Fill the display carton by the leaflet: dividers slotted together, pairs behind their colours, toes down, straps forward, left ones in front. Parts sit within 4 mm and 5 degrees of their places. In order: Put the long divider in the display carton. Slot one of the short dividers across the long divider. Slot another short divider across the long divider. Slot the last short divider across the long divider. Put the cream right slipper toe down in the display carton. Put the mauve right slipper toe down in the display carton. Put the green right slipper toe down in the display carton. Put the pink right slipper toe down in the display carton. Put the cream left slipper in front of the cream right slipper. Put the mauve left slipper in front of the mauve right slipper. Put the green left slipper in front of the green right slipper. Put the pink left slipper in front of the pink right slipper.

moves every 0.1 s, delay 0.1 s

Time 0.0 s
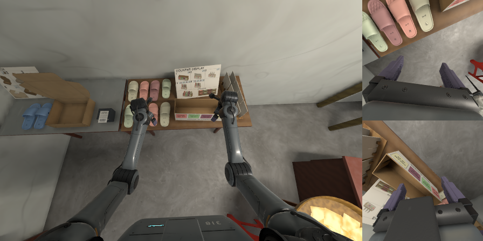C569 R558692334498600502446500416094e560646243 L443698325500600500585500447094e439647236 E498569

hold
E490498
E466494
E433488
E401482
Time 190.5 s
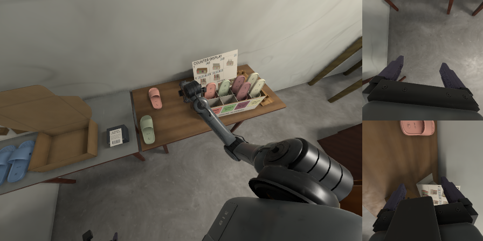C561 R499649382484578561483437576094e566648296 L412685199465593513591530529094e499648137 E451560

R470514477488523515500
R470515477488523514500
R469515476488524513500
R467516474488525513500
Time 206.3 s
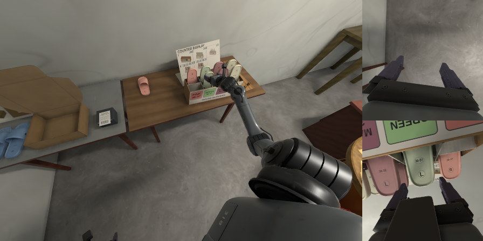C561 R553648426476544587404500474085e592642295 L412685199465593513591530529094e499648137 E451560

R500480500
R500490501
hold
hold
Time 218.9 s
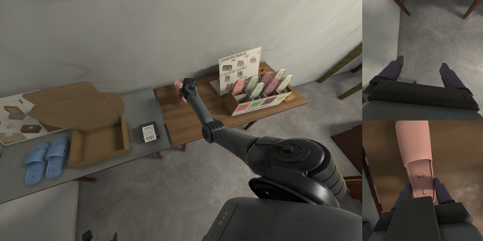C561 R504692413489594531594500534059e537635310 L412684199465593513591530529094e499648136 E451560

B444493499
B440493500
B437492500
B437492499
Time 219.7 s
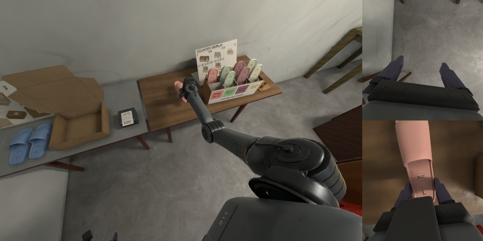C561 R505692413489594531594500534059e537634310 L412684199465593513591530529094e498648137 E451560

B467496500
B478497500
B489498500
hold
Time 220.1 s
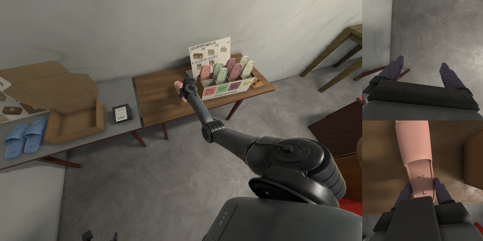C561 R505692413489594531594500534059e537634310 L412685199465593513591530529094e498648137 E451560

hold
hold
hold
hold
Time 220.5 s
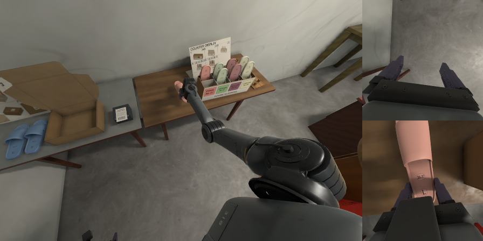C561 R504692413489594531594500534059e537634310 L412684199465593513591530529094e499648137 E451560

hold
hold
R501491502503493498500
R504482505505486496500
R510475508508480494500
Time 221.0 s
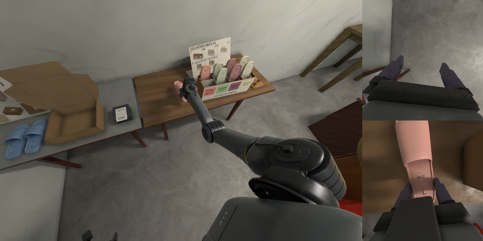C561 R505689414488594533591497541059e539635310 L412684199465593513591530529094e499648137 E451560

R514470509510476492500
R516469508510474491500
R515471508510474490500
R514472508511475490500
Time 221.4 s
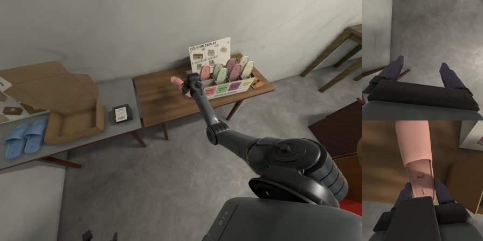C561 R511677417486590541569479569059e546638309 L412684199465593513591530529094e499648137 E451560

R514472508512475489500
R513473507512475488500
R513474507511476488500
R513474508511477488500
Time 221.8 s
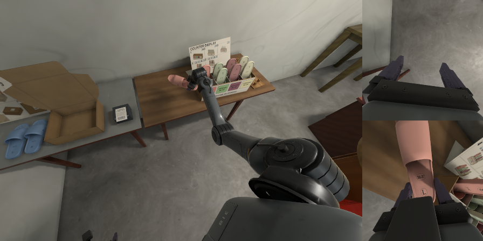C561 R517665421484585551533456584059e552639309 L412684199465593513591530529094e499648137 E451560

R513474508512477487500
R513475507512477486500
R512476506512478485500
R512475507513478485500
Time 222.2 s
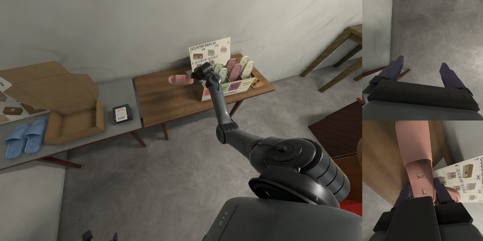C561 R522653424482578559492439579059e558638311 L412684199465593513591530529094e499648137 E451560

R513475507512479484500
R513475507512480483500
R513475507513480483500
R513476507513480483500e520493506
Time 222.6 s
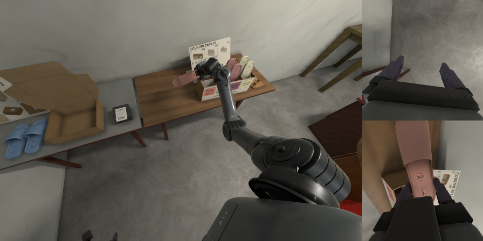C561 R528642427481571568452433557059e567636314 L412684199465593513591530529094e499648137 E451560

R513476507513480482500
R513476507513481482500
R514477507513482481500
R515477507513483480500
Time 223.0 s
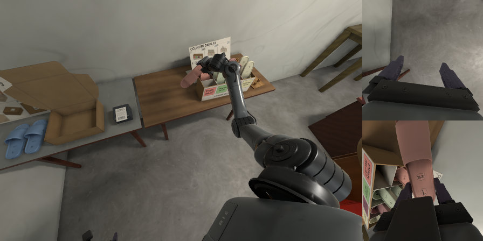C561 R534632430478563575422443525059e579631317 L412684199465593513591530529094e499648137 E451560

R516477507513483480500e531484505
R516479507513484480500e531484502
R517481508513485480500e533482501
R520483509514485479500e534480499
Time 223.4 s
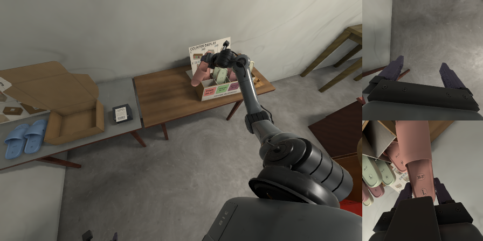C561 R541623433477554581405469494059e593623318 L412684199465593513591530529094e499648137 E451560

R522486509513486480500e531482496
R521491508509491485500
R519496507505495491500
R512498505
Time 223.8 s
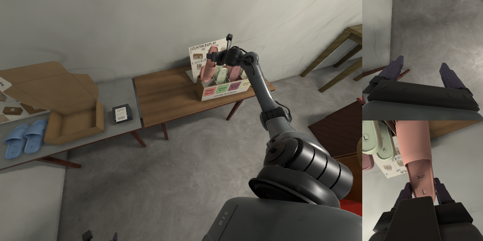C561 R550618436476547585403497474059e604617317 L412684199465593513591530529094e499648137 E451560

R504500502501500499500
hold
hold
hold
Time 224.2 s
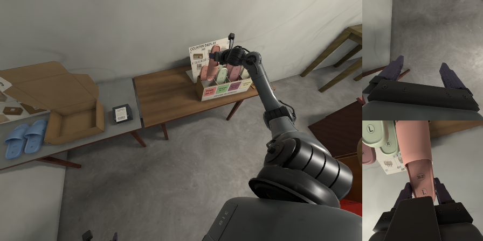C561 R552618437476546585404499473059e605616317 L412684199465593513591530529094e499648137 E451560

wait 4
R499500500
hold
hold
hold
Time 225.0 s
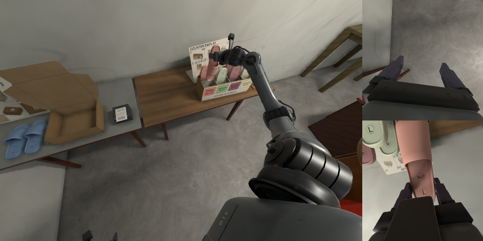C561 R551618437476546585404499473059e604617317 L412684199465593513591530529094e499648137 E451560

R500511500
R499524500
R499535499
R499539499e499513489
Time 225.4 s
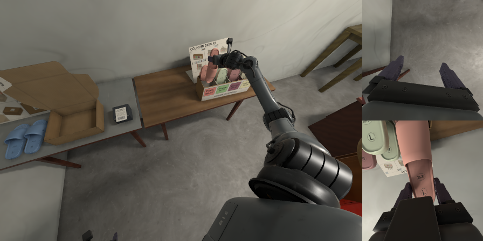C561 R551627437476546585404499473059e605619314 L412684199465593513591530529094e498648137 E451560

R500540500e497514490
R500539500e497512491
R500537500e497509493
R500536500e496508494
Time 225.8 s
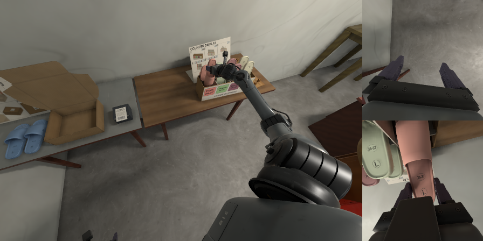C561 R551644437476546585404499473059e604624310 L412684199465593513591530529094e499648137 E451560

R500535500e495508495
R500534500e495508496
R500527500e495507497
R500519500
